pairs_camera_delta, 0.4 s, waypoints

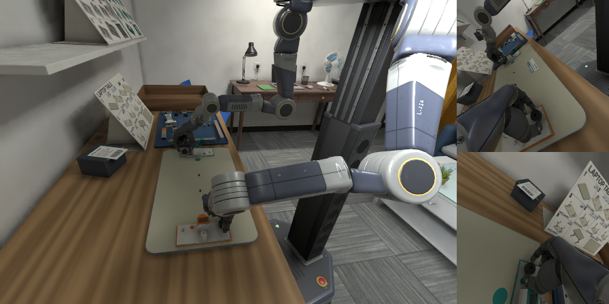R -191 -11 903, -4 86 51, -100 -8 5, 17, tips 15 24 124, 15 70 126, 6 43 73, -10 41 64, -21 39 58. L -13 194 577, -5 86 51, 20 51 -84, 17, tips 15 -24 124, 15 -70 126, 6 -43 72, -10 -41 65, -22 -40 58. Base. Camera 1298, 5 -86 -51

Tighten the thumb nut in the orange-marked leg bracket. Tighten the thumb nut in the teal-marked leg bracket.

R: position x=-1 y=-5 z=-2 rotation rx=+2.1 ry=-32.0 rz=-18.6 grip=-1 thumb thumb_x=-1 thumb_y=+0 thumb_z=+0 index index_x=+0 index_y=-1 index_z=+0 middle middle_x=+0 middle_y=+0 middle_z=+0 ring ring_x=+0 ring_y=+0 ring_z=+2 little little_x=+0 little_y=+0 little_z=+1 | L: position x=+0 y=-6 z=-2 rotation rx=+1.8 ry=-31.2 rz=-18.1 grip=-1 thumb thumb_x=+0 thumb_y=+0 thumb_z=+0 index index_x=+0 index_y=+1 index_z=+0 middle middle_x=+0 middle_y=-1 middle_z=+3 ring ring_x=+0 ring_y=+0 ring_z=+0 little little_x=+1 little_y=+0 little_z=+1 | base forward=+0 left=+0 turn_left=+0.0
